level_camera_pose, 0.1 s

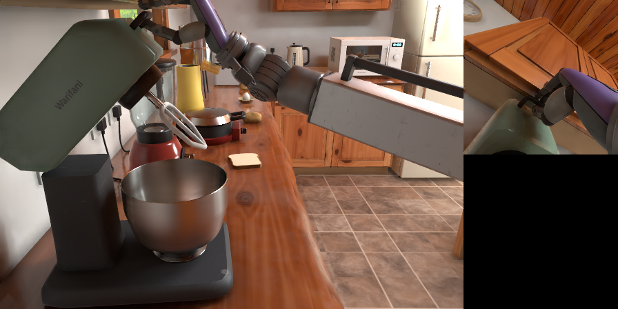R -134 -8 618, -100 0 -7, 0 -100 1, 12, tips 14 31 121, 21 58 122, 5 57 121, -13 59 118, -27 62 107. Camera 477, 0 36 93, 100 1 0
R467498405400500493500400501012t500500500i500500500m500500500r500500500l500500500

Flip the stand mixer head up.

R472498405400500493500400501033t501490500i500512502m500513502r500511501l499511500
